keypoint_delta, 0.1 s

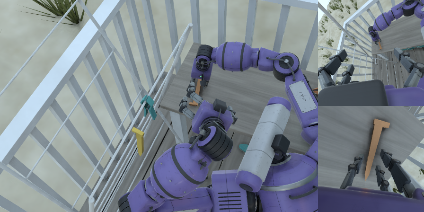R 10 1390 1019, -14 99 8, -96 -15 23, 45. L 33 903 598, 0 51 86, 87 42 -24, 128. Camera 2054, -11 83 54, 99 14 0

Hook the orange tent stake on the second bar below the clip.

R495516506496499492513505488 L500500500
